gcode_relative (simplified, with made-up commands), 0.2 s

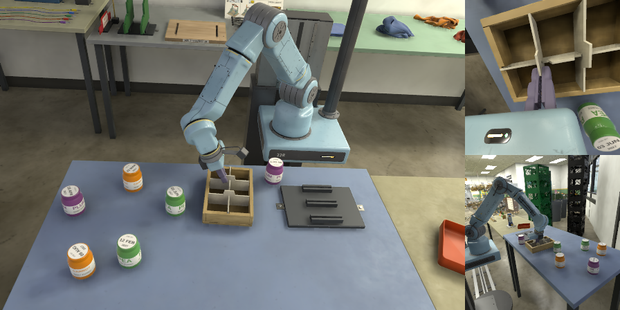R 437 -272 62, 3 41 -91, 100 -6 0, 2. Camera 1249 -327 803, -78 7 -63, 3 100 7

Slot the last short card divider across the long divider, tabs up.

G91 G1 X-1.0 Y0.3 Z-3.6 A0.0 B0.0 C0.0 S0.0
